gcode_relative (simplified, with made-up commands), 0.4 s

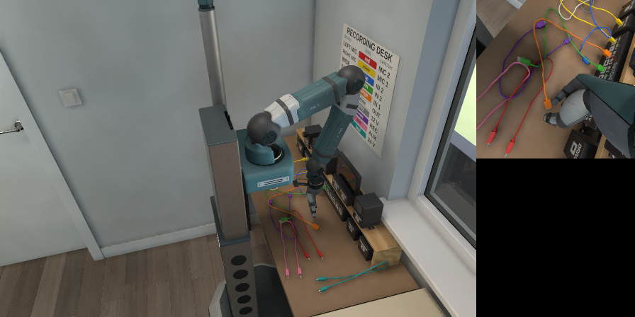R 256 0 93, -9 -58 -81, 20 78 -59, 12, tips 15 28 125, 15 66 126, 7 44 75. Base. Camera -178 -996 1219, 11 79 -60, 97 -21 -9

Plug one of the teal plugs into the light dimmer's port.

G91 G1 X-57.2 Y-34.9 Z0.1 A-0.3 B8.5 C-4.0 S11.6
